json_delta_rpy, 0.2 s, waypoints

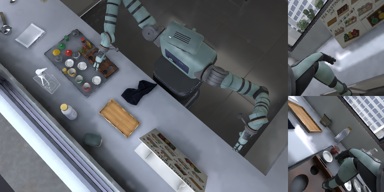R 439 -367 79, 16 2 -99, 98 14 16, 69, tips 13 -2 104, 18 80 105, 3 80 105. L 253 563 145, 0 -1 -100, -94 -34 0, 81, tips 13 10 103, 18 -89 104, 3 -89 105. Base. Camera 781 306 1479, -26 -22 -94, -68 73 2

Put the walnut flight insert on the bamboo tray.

{"right": {"position": {"x": -8.3, "y": -33.6, "z": -0.2}, "rotation": {"roll": 0.1, "pitch": -0.4, "yaw": -7.5}, "thumb": {"thumb_x": 0.0, "thumb_y": -0.3, "thumb_z": -0.1}, "index": {"index_x": 0.0, "index_y": -0.6, "index_z": -0.1}, "middle": {"middle_x": -0.2, "middle_y": -0.5, "middle_z": 0.0}}, "left": {"position": {"x": 0.3, "y": 0.4, "z": -0.2}, "rotation": {"roll": 0.4, "pitch": 0.0, "yaw": -0.1}}, "base": {"forward": 0.0, "left": 0.8, "turn_left": 0.0}}
